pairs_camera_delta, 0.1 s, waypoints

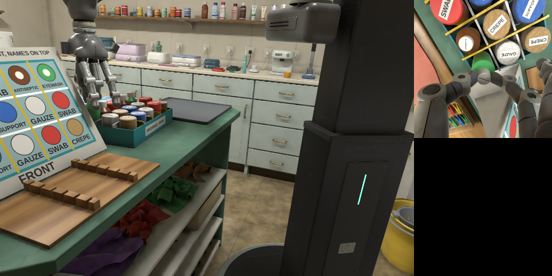R -342 -121 851, -4 95 31, 72 24 -66, 17, tips 0 -20 175, 30 95 176, 0 20 177, -30 94 176. Base. Camera 1109, 5 -94 -33

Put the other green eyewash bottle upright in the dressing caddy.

position x=-1 y=+21 z=+7 rotation rx=+0.0 ry=-0.1 rz=+0.2 grip=-15 thumb thumb_x=+0 thumb_y=+25 thumb_z=-13 index index_x=+0 index_y=+0 index_z=+0 middle middle_x=+0 middle_y=-40 middle_z=-22 ring ring_x=+0 ring_y=+0 ring_z=+0 | base forward=+0 left=+0 turn_left=+0.0
